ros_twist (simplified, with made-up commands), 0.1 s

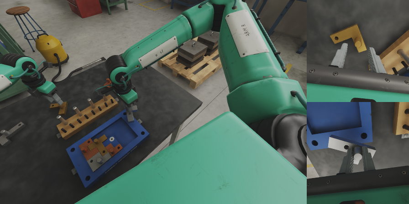R 468 -110 95, 0 0 -100, 97 24 0, 19. L 691 175 76, 0 0 -100, -76 -65 0, 45. Base. Camera 122 -38 572, 52 -31 -79, -51 -86 0

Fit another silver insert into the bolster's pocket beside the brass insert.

right_twist: {linear: {x: -0.028, y: 0.154, z: 0.043}, angular: {x: 0.02, y: -0.02, z: -1.30}}
right_gripper: {position: 0.000}
left_twist: {linear: {x: 0.002, y: 0.000, z: -0.017}, angular: {x: 0.00, y: 0.00, z: 0.00}}
left_gripper: {position: 0.045}
cmd_vel: {linear: {x: 0.000, y: 0.000}, angular: {z: 0.00}}
